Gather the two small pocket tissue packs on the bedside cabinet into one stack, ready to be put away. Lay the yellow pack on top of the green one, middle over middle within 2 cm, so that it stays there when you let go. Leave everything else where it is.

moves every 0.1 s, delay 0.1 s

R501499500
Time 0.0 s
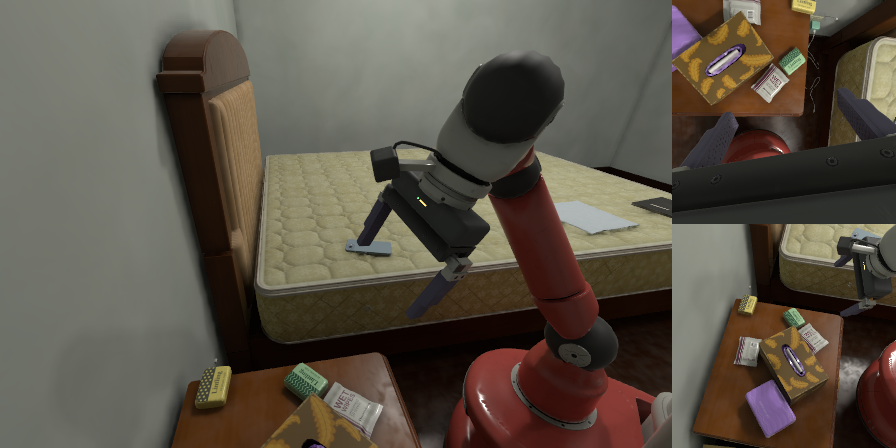C528 R517560331461591511458471586110e583544390

R495503502499500501500
R486509504498501503500
R475517507496502505500
R466523509494503507500
R461529511492503509500
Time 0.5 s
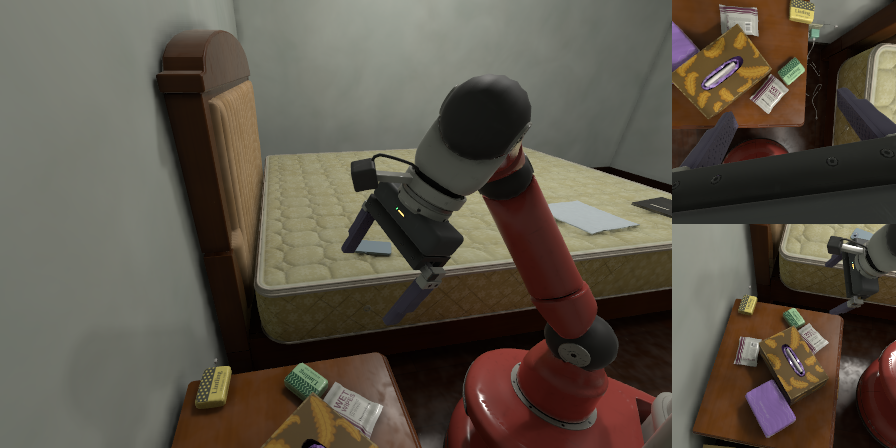C528 R509565333457590509461473588110e581546393

R460532512492504510500e487519522
R461534511492504510500
R461535511492503509500
R462535511493503509500
R463536511493504510500e487521517
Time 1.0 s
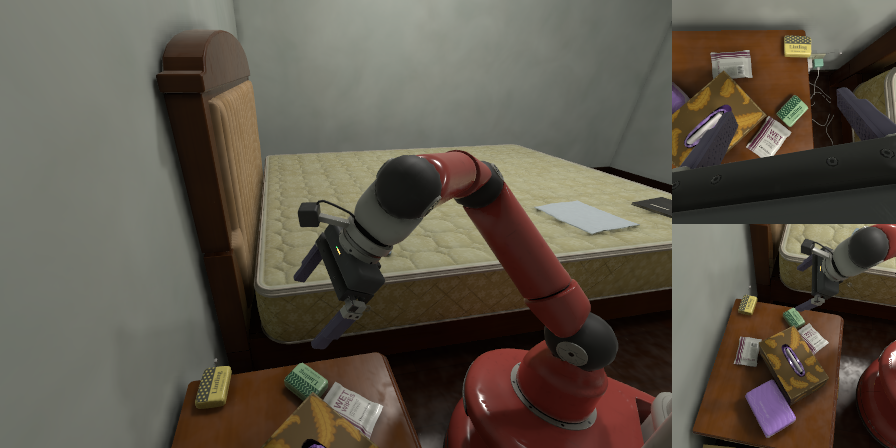C528 R488583339444583500471480593110e576555403

R464537510492504510500
R464538510492503510500
R465538510492503509500
R465538509492503509500e484526511
R465538508493504509500e482529509
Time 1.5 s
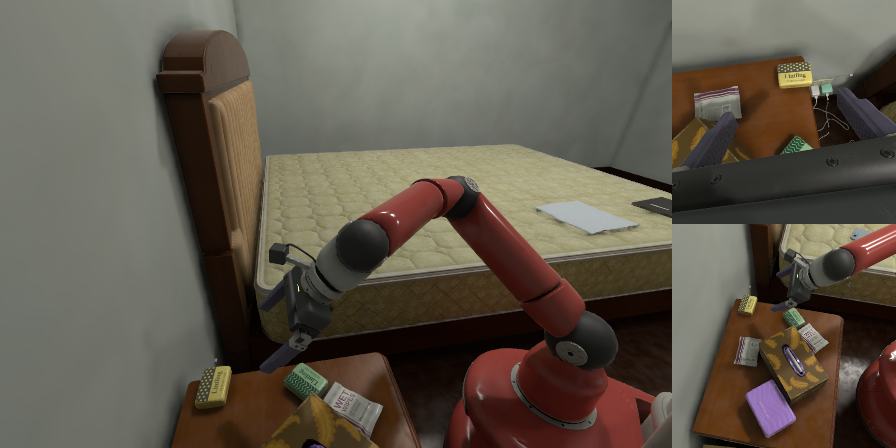C528 R469603344431572493479489597110e569565411

R466537506493504510500e481529507
R469534504493503509500e482528505
R473530502494502508500e483527503
R479524501495502506500e486523501
R484517499496502505500e488519499
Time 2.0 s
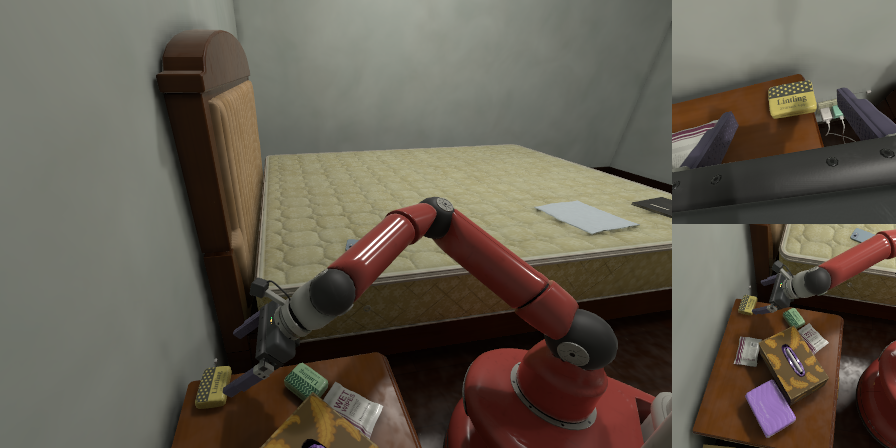C528 R452621346420560490486498599110e561580415

R490510500
hold
hold
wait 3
R502498501
hold
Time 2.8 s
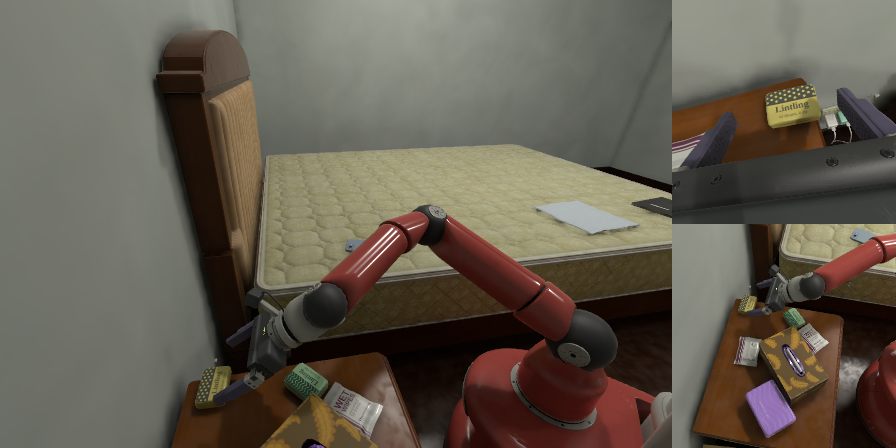C528 R448625346418557489487500599110e558585414

hold
hold
R495504500
R489511500
R486517499500500501500
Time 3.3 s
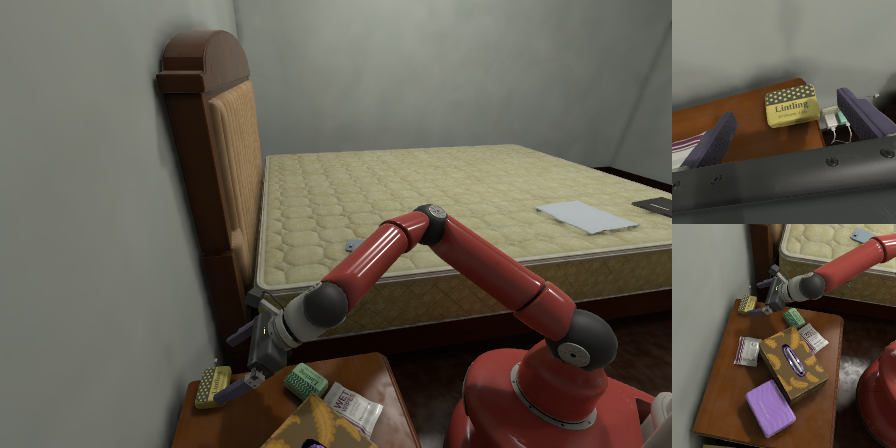C528 R448626347418557489487500599110e557585414

R486518499e488517495
R487517499e488518495
R488515499
R491511499
R494507499
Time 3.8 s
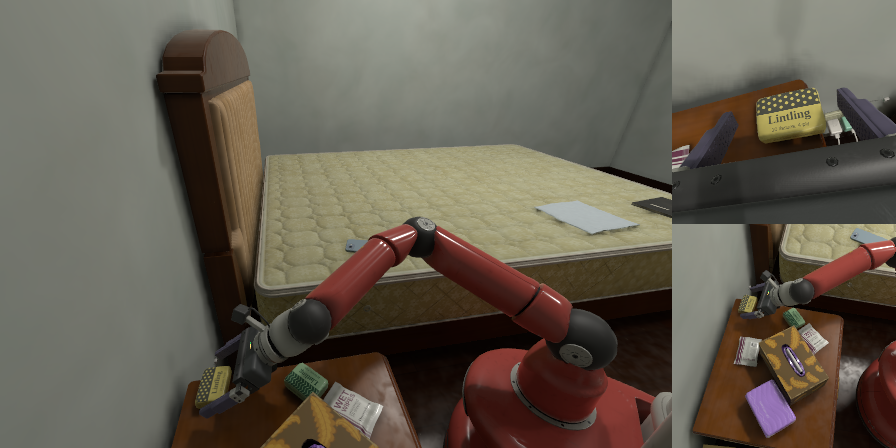C528 R440635346418556489487500599110e552592412

R498503500
hold
hold
R501498500500500500460
R500498500500500500460
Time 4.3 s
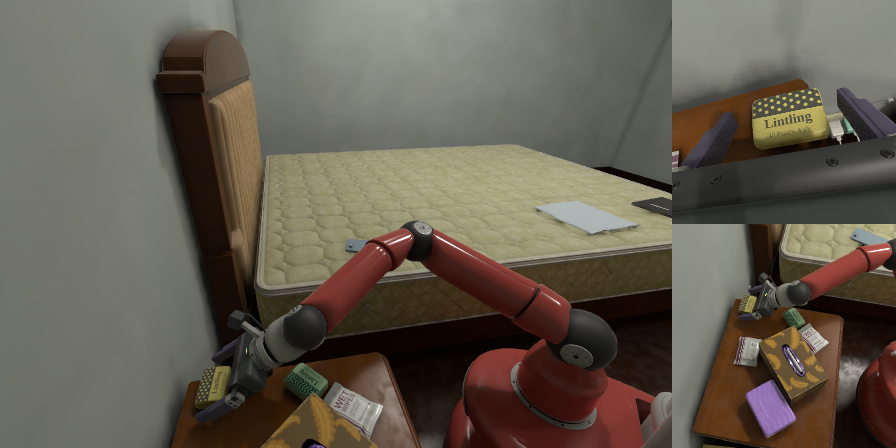C528 R439638346418556489487500599110e551594411

R500498500500501500460
R501499500500501500470
hold
hold
R501499500500500500497
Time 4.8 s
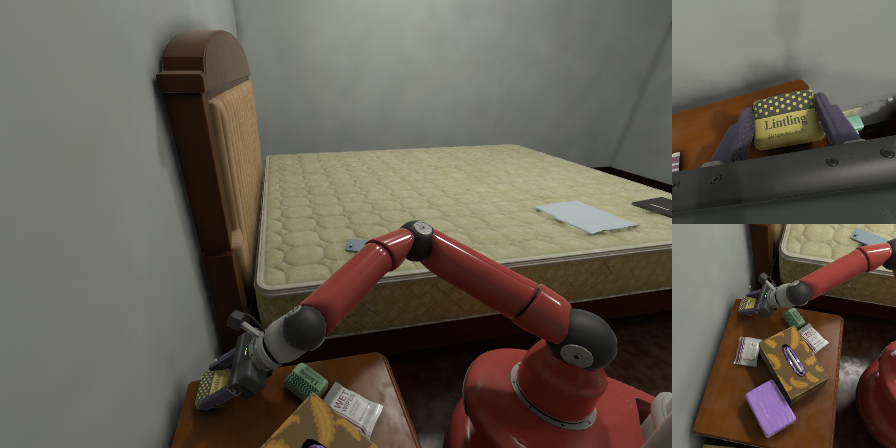C528 R439637346418556490488500599065e551593410

hold
hold
hold
R501490500500499500500
R503479500500498500500e504493502
R512469500500494501500
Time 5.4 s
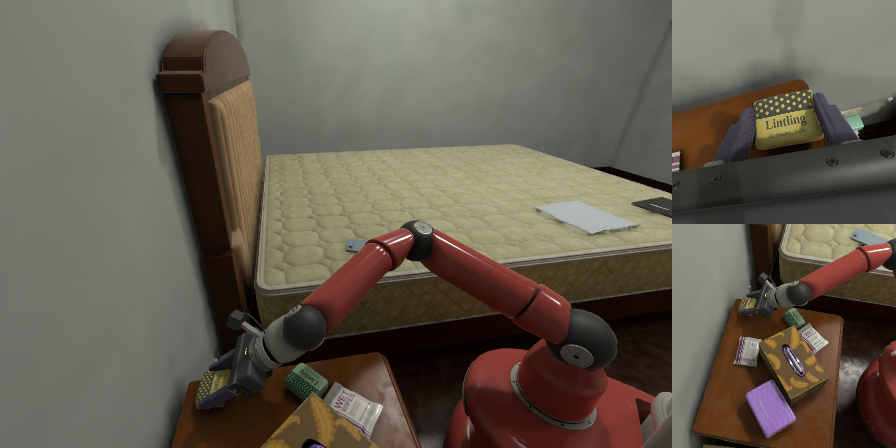C528 R439637346418557490488500599062e551593410

R523466501500489500503
R536471501500485500500e528484526
R545480500500482500500e532492532
R548490500499481500497e533498533
R548494500499480500500e532503532
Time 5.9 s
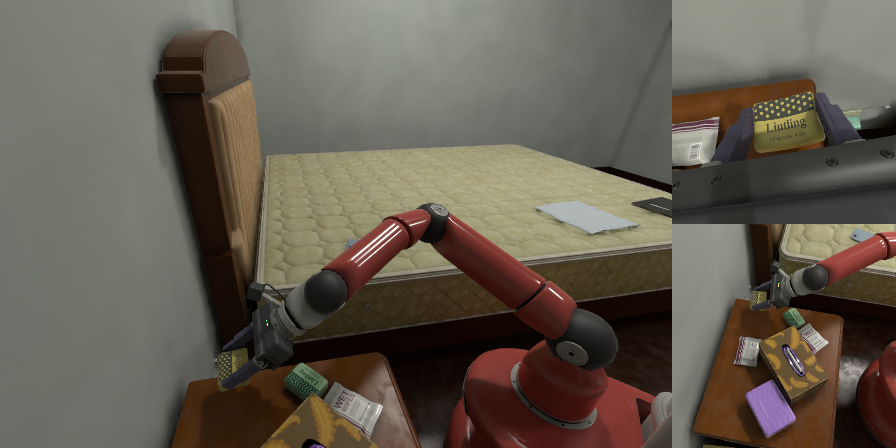C528 R452623346422556474468500595065e562585421

R549498501500480500500e530509531
R549500501500481500500e529515530
R545503501500484500500e525518526
R538507500500488500500e520519521
R527510500500491499500e512518515
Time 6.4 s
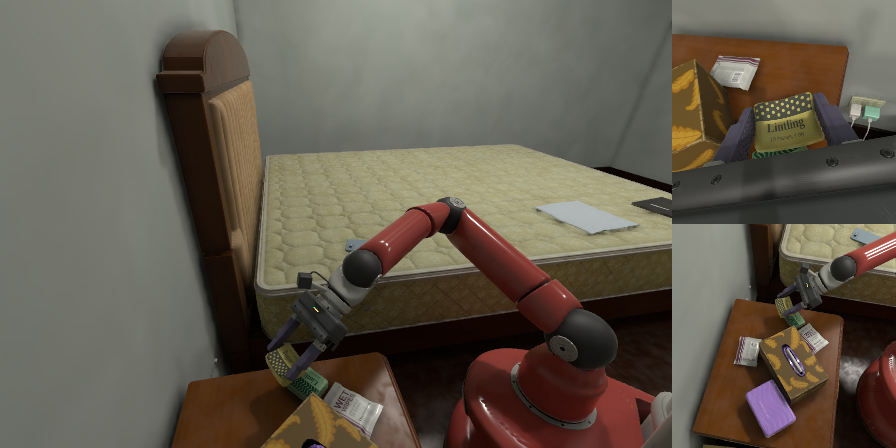C528 R477622346434556450439499579063e578589436

R515512500500494499500
R506508500
hold
hold
hold
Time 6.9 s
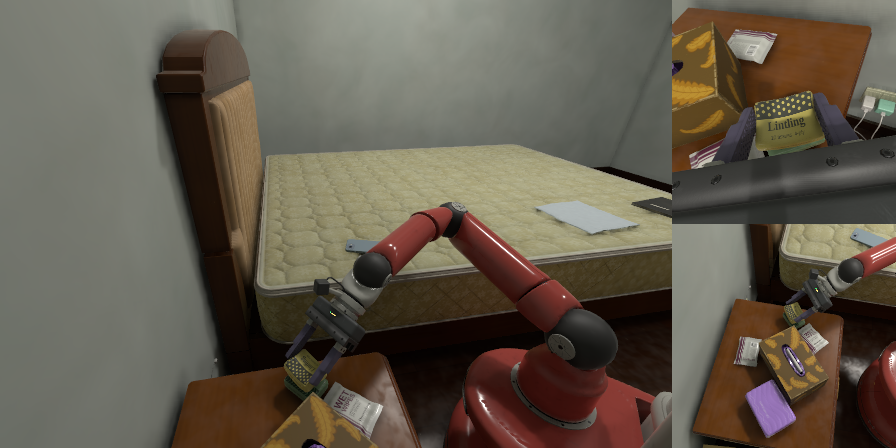C528 R484626346439557444432500574063e582594440

R501503500
R502507500
R502508500499501500500
R501506500
hold
hold
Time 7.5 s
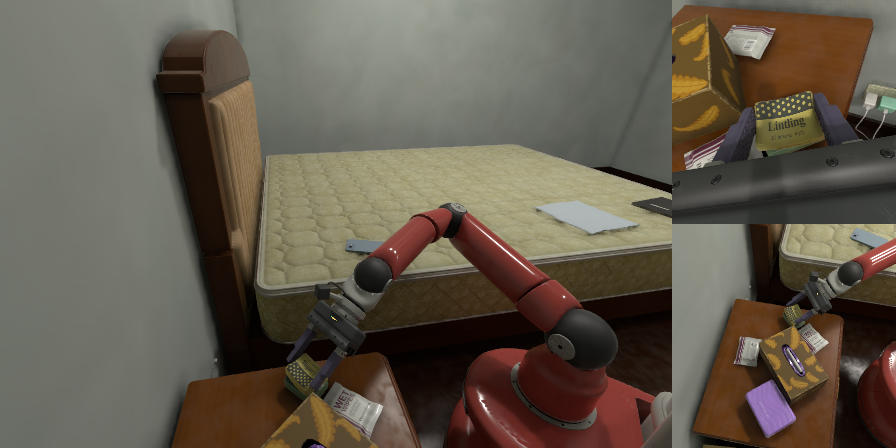C528 R484630346439556444433501574063e582595440

R501499500
hold
R501499500500500500532
hold
hold
hold
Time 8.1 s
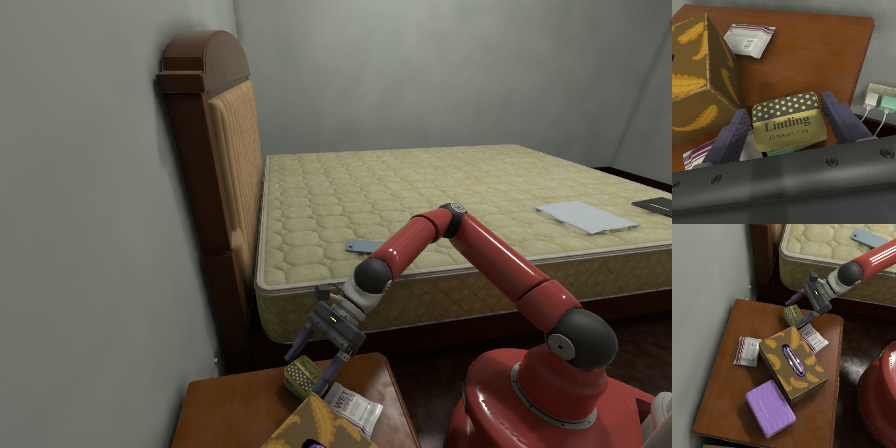C528 R484630346439556444433501574085e582595440

R502497501
R506489504
R511479510500500501515
R519470517
R525465522500500500500e529499513
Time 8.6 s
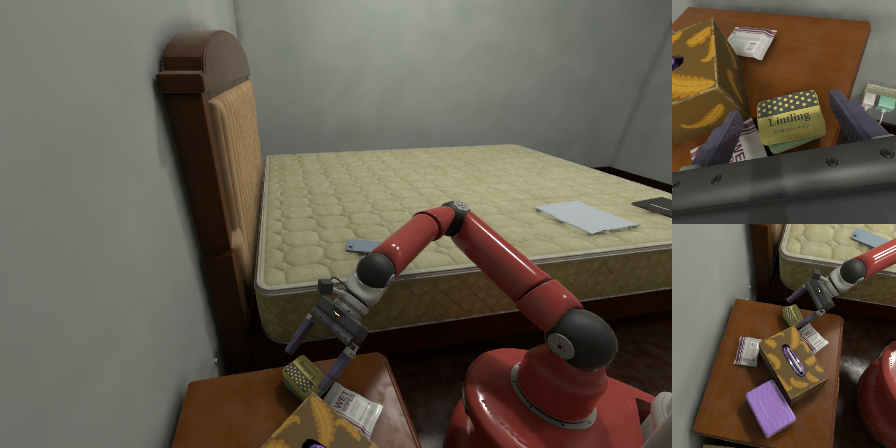C528 R486626348439556444433500574095e585593441

R526466523
R524471521e523510512
R519478517e514519511
R514484513e505522508
R508491507e501514504
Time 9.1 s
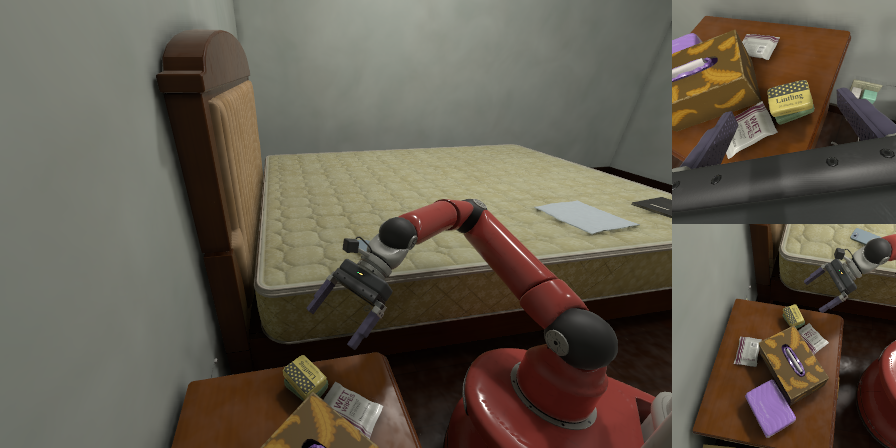C528 R498611359439556445433500574110e598596448

hold
hold
hold
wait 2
R500500499
hold
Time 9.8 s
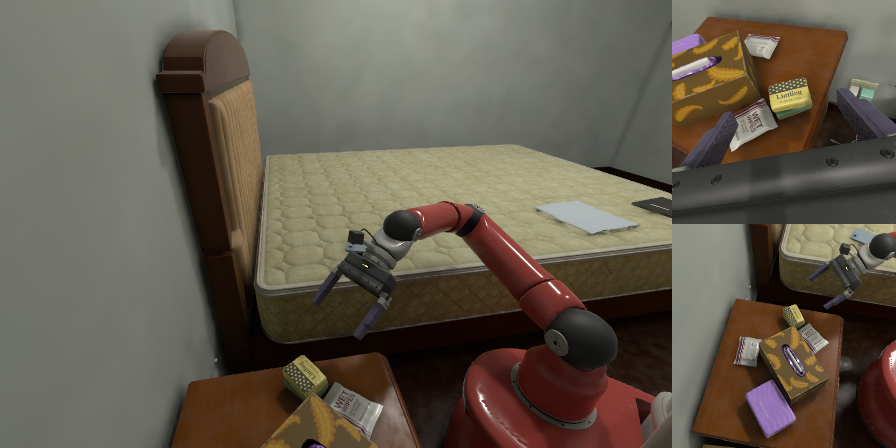C528 R500609360439556444433500574110e598599449

hold
hold
hold
hold
hold
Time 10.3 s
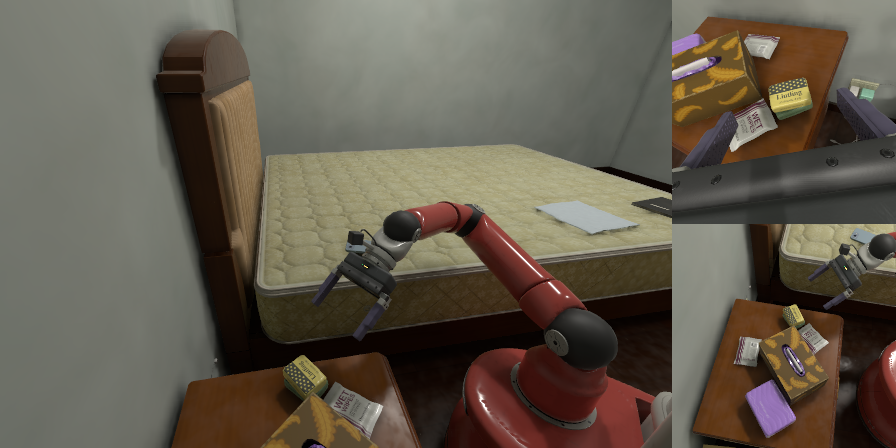C528 R500609360439556444433500574110e598599449

hold
hold
hold
hold
hold
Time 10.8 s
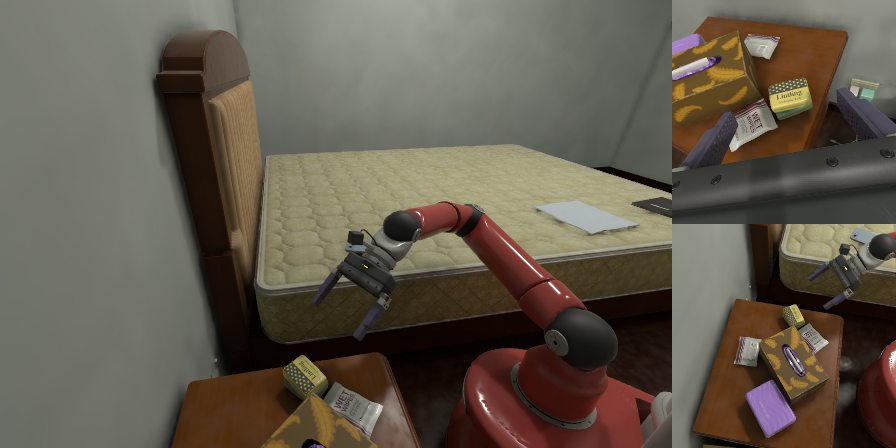C528 R500609360439556444433500574110e598599449

done
